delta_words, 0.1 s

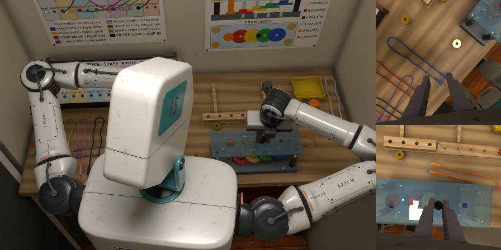R 207 1044 667, 1 98 21, 100 0 -5, 17. L -103 1029 677, 0 100 0, 75 0 -66, 36. Base. Camera 1178, -2 82 57, 100 3 0

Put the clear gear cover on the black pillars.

R down 7 near 6 tipnear 1 close 17 L right 0 tipaway 0
